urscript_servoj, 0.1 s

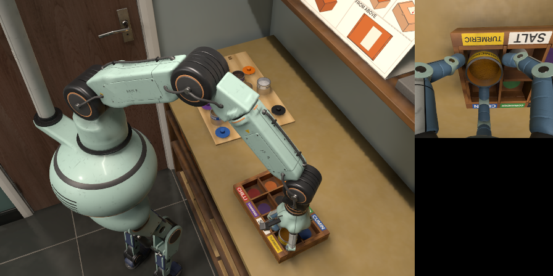R joints 80 57 78 5 45 -116, 91 -594 63, 0 1 -100, 85 52 0, 60, tips 0 -38 146, 33 18 147, -33 19 146. Torso joints 322. Base. Camera -448 -759 1090, 51 42 -75, 60 -80 -4
servoj([1.4032, 0.9991, 1.3640, 0.0930, 0.7818, -2.0186])
rq_move(148)
set_thumb([0.000, -0.038, 0.146])
set_index([0.033, 0.018, 0.147])
set_middle([-0.033, 0.019, 0.146])
set_torso([0.322])
set_base([0.000, 0.000, 0.0000])

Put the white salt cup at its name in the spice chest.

servoj([1.4032, 0.9850, 1.3729, 0.0925, 0.7869, -2.0178])
rq_move(142)
set_thumb([0.000, -0.039, 0.146])
set_index([0.034, 0.019, 0.147])
set_middle([-0.034, 0.020, 0.146])
